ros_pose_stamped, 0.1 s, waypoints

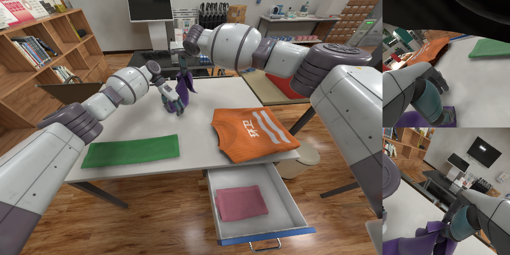R 990 -38 990, 17 3 -98, 97 16 18, 1, tips 21 46 154, 29 68 155, 5 67 155. L 826 41 825, -6 -8 -100, 58 81 -10, 51, tips 20 -23 153, 30 -94 154, 6 -94 155. Base. Head -6 49. Camera 225 -8 1350, 66 -6 -75, -10 -100 0
right_pose: {position: {x: 0.9905, y: -0.0377, z: 0.9902}, orientation: {x: 0.643, y: 0.761, z: 0.068, w: 0.056}}
right_gripper: {position: 0.0012}
right_thumb: {thumb_x: 0.0213, thumb_y: 0.0462, thumb_z: 0.1541}
right_index: {index_x: 0.0291, index_y: 0.0683, index_z: 0.1549}
right_middle: {middle_x: 0.0053, middle_y: 0.0673, middle_z: 0.1554}
left_pose: {position: {x: 0.8259, y: 0.0408, z: 0.8252}, orientation: {x: -0.305, y: -0.951, z: 0.047, w: 0.015}}
left_gripper: {position: 0.0510}
left_thumb: {thumb_x: 0.0200, thumb_y: -0.0227, thumb_z: 0.1528}
left_index: {index_x: 0.0296, index_y: -0.0940, index_z: 0.1545}
left_middle: {middle_x: 0.0063, middle_y: -0.0942, middle_z: 0.1545}
base: {forward: 0.0000, left: 0.0000, turn_left: 0.000}
head: {pan: -0.098, tilt: 0.851}

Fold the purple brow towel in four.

right_pose: {position: {x: 0.9910, y: -0.0374, z: 0.9904}, orientation: {x: 0.640, y: 0.763, z: 0.069, w: 0.059}}
right_gripper: {position: 0.0000}
right_thumb: {thumb_x: 0.0249, thumb_y: 0.0774, thumb_z: 0.1415}
right_index: {index_x: 0.0288, index_y: 0.0503, index_z: 0.1473}
right_middle: {middle_x: 0.0065, middle_y: 0.0555, middle_z: 0.1496}
left_pose: {position: {x: 0.8226, y: 0.0463, z: 0.8224}, orientation: {x: -0.300, y: -0.953, z: 0.049, w: 0.018}}
left_gripper: {position: 0.0521}
left_thumb: {thumb_x: 0.0230, thumb_y: -0.0205, thumb_z: 0.1530}
left_index: {index_x: 0.0298, index_y: -0.0948, index_z: 0.1547}
base: {forward: -0.0010, left: 0.0000, turn_left: 0.000}
head: {pan: -0.105, tilt: 0.863}
